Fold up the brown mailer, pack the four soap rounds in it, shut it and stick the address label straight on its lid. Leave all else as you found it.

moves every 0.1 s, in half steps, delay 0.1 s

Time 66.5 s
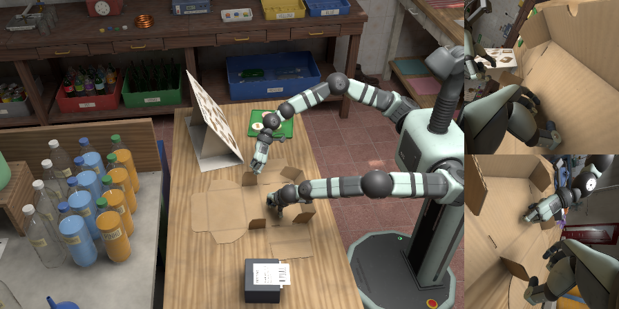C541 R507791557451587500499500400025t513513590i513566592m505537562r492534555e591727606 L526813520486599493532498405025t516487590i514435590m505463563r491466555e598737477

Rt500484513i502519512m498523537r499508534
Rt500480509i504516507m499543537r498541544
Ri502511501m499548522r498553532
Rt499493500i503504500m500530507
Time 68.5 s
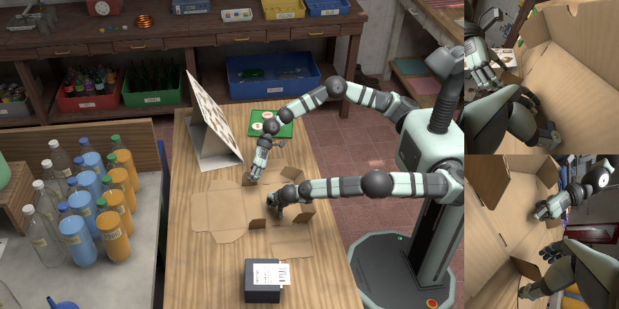C541 R506799558450587501498500400064t513500605i518577606m504576605r490577602e589731606 L526813520486599493532498405025t516487590i514435590m505463563r491466555e598737477

Rt500502500i500501500
Rt500507501i500498500m500498500r500499500
Rt499500500i500500499m500499500 Lt502501501
Rt500502500i500496500m500496500r500496500
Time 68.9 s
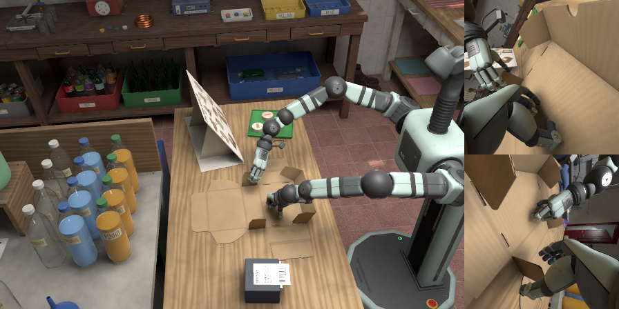C541 R506800558450587501498500400058t513504605i518575606m504574605r490575602e589731606 L526813520486599493532498405025t516487590i514435590m505463563r491466555e598737477

Rt500504499i500494500m500493500r500492500
Rt500509499i500490500m500490500r500490500 Lt501501500
Rt500510500i500489500m500489500r500489500 Lt500501500
Rt500510500i500489500m500489500r500489500
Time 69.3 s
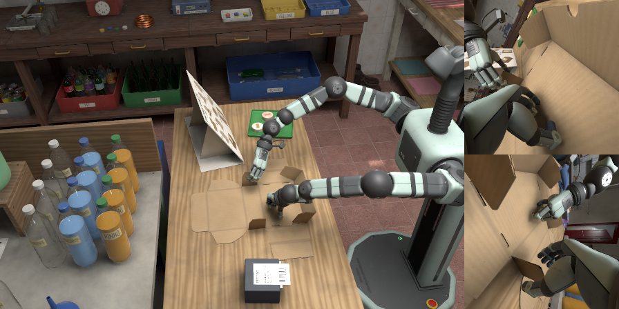C541 R506800558450587501498500400044t513510604i518567605m504566605r490567602e589731605 L526813520487599493532497405025t516487590i514435590m505463563r491466555e598737477

Rt500511500i500489500m500489500r500489500
Rt500510500i500492500m500495500r500495500
Rt500510500i500494500m500494500r500495500
Rt500502499i500497499m500498499r500496500
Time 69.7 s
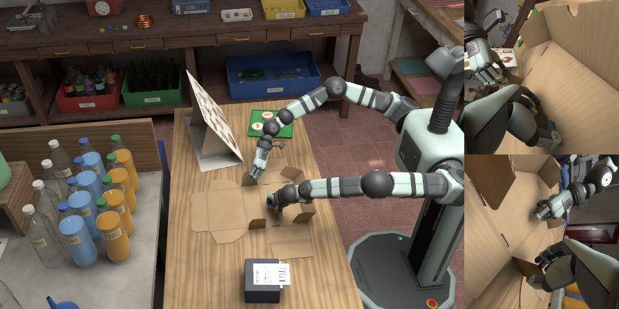C541 R506800558450587501498500400021t513522605i518555606m504555606r490556602e589731605 L526813520486599493532498405025t516487590i514435590m505463563r491466555e598737477

Rt500508497i500493498m500494498
Rt500501500i500498500m500499500
Rt500501500
Rt501508498i500497499m500499500
